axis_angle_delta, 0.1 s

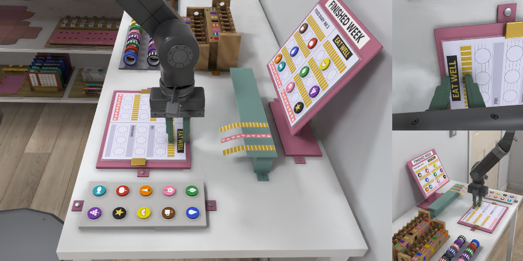R 575 -42 25, 3 0 -100, -99 14 -3, 22. Camera 482 -629 564, 17 73 -66, 98 -18 5

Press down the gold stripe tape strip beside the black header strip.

position: 0.1 0.0 -0.3; gripper: 2.2
